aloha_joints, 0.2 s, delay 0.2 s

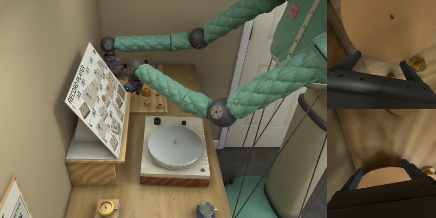R joints 34 31 -17 61 49 -92 79, 862 -495 881, -4 24 -97, -98 -17 -1, 110. L joints 40 -10 -59 62 26 -78 13, 770 -323 876, 17 -17 -97, -69 -72 0, 110. Torso joints 943. Base. Camera 826 932 1790, -15 -77 -62, -99 16 4
[0.706, -0.168, -1.037, 1.077, 0.460, -1.356, 0.218, 1.00, 0.587, 0.536, -0.304, 1.070, 0.849, -1.611, 1.380, 1.00, 0.943, 0.000, 0.000, 0.000]

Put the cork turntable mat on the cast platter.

[0.708, -0.169, -1.037, 1.091, 0.451, -1.346, 0.225, 1.00, 0.568, 0.516, -0.256, 1.100, 0.817, -1.639, 1.370, 1.00, 0.943, 0.000, 0.000, 0.000]
